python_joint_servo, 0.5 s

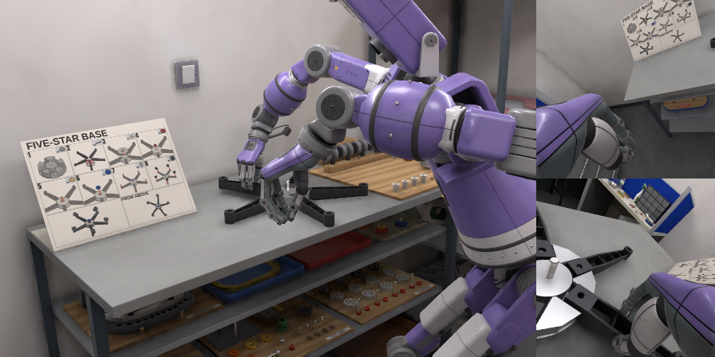R joints -33 142 -10 66 -144 -57 -128, 533 -416 41, 6 -2 -100, 41 91 0, 25, tips 15 27 124, 23 66 125, 7 66 125, -10 43 56. L joints 92 107 -48 133 95 -61 19, 380 338 222, 0 0 -100, -97 24 0, 0, tips 14 -41 123, 22 -50 125, 4 -50 125, -13 -51 122. Torso joints 389. Base. Camera 320 1303 582, 9 -95 -29, -100 -8 -4
right.servo_j([-0.577, 2.473, -0.171, 1.154, -2.521, -1.003, -2.234])
right.gripper.move(0.025)
right.move_thumb(0.015, 0.027, 0.124)
right.move_index(0.023, 0.066, 0.125)
right.move_middle(0.007, 0.066, 0.125)
right.move_ring(-0.010, 0.043, 0.056)
left.servo_j([1.608, 1.860, -0.837, 2.328, 1.655, -1.060, 0.333])
left.gripper.move(0.000)
left.move_thumb(0.014, -0.041, 0.123)
left.move_index(0.022, -0.050, 0.125)
left.move_middle(0.004, -0.050, 0.125)
left.move_ring(-0.013, -0.051, 0.122)
torso.move(0.389)
base.move(0.000, 0.000, 0.000)

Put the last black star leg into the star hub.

right.servo_j([-0.620, 2.470, -0.154, 1.116, -2.516, -1.023, -2.227])
right.gripper.move(0.010)
right.move_thumb(0.018, 0.057, 0.113)
right.move_index(0.022, 0.051, 0.121)
right.move_middle(0.005, 0.052, 0.119)
left.servo_j([1.609, 1.861, -0.838, 2.329, 1.656, -1.059, 0.333])
left.move_thumb(0.015, -0.044, 0.123)
left.move_index(0.021, -0.048, 0.125)
left.move_middle(0.004, -0.049, 0.124)
